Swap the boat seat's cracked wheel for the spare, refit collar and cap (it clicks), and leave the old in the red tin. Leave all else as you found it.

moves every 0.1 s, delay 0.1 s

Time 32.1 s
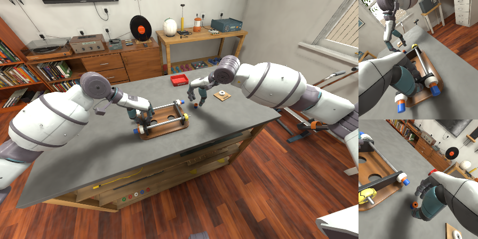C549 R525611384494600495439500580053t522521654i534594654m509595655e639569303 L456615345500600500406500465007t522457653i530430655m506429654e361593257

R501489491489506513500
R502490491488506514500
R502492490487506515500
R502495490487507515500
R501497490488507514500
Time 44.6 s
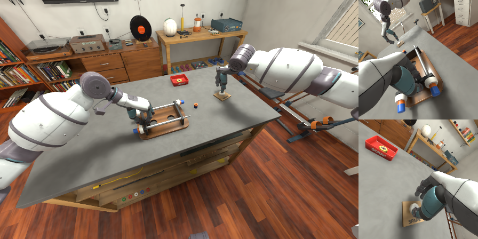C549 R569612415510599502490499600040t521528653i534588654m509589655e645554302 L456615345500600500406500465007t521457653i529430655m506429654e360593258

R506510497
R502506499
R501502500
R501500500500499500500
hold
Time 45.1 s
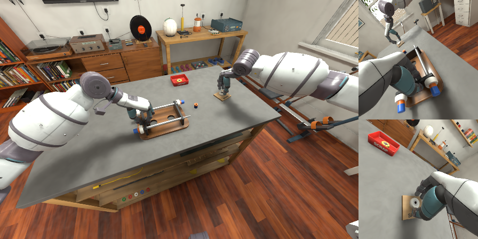C549 R571615414510599501489500599040t521528653i534588654m509589655e646554300 L456615345500600500406500465007t522457653i529430655m506429654e361593257

hold
Rt500499500i500502500m500501500 Lt503485495i500512495m500502500
R500501502500500501500t500496500i500504500m500504500
R501502504500500502500i500504500
R502503504499500503500
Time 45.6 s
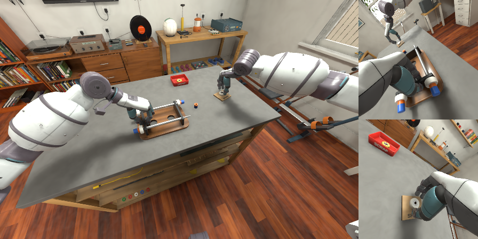C549 R571615415509600501489500599046t521525653i534591654m509592655e646555301 L456615345500600500406500465007t522457653i529430654m506428655e361593257

R503504504499500503500
R502505503
R501506501
R500506499
R500506499
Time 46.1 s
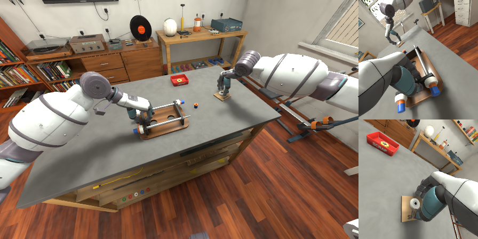C549 R572618416506600501489500599048t521524653i534592654m509593655e646555300 L456615345500600500406500465007t522457653i529430654m506428655e361593257

R500506500
R500506500
R500505500
R500504500
R500504501
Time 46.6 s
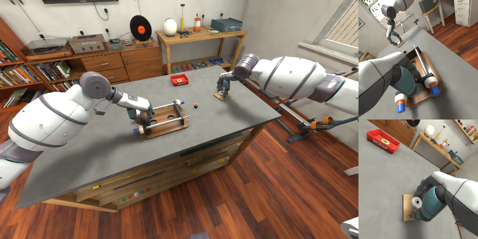C549 R572621416506600501489500599048t521524653i534592654m509593655e646556300 L456615345500600500406500465007t522457653i529430654m506428655e361593257

R500504500
R500504500
R500500500t501500500
hold
hold
hold
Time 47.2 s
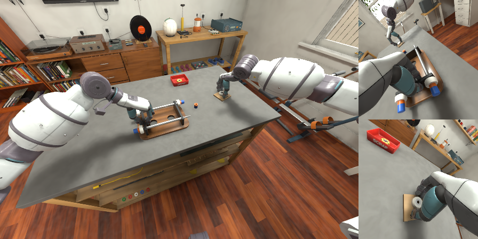C549 R572621416506600500489500599048t521524653i534592654m509593655e646557301 L456615345500600500406500465007t522457653i529430654m506428655e361593258

hold
hold
Rt500502500i500498500m500497499
Rt500505500i500495500m500494499 Lm500503498
Rt500505500
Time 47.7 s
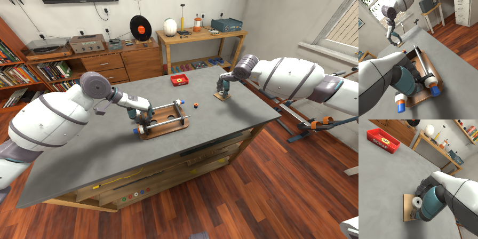C549 R572621416506600501489500599046t521525653i534591654m509591654e646557300 L456615345500600500406500465007t522457653i529430654m506428655e361593257

Rt500505500i500501500m500496500
Rt500504500i500502500m500496500
Rt500504500m500496500
Rt500504500m500496500
Rt500503499i500499500m500499500
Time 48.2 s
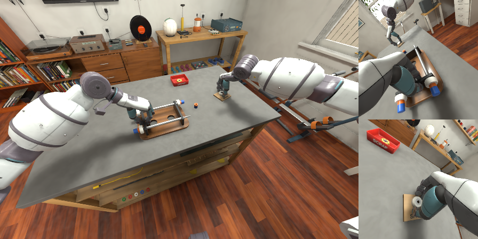C549 R572621416506600501489500599036t522531654i534590654m509584654e646557300 L456615345500600500406499465007t522457653i529430654m505428654e361593258

Rt500507498i500496500m500498499
Rt500511497i499494499m500496498
Rm500495498
Rt500510498m500493498
hold
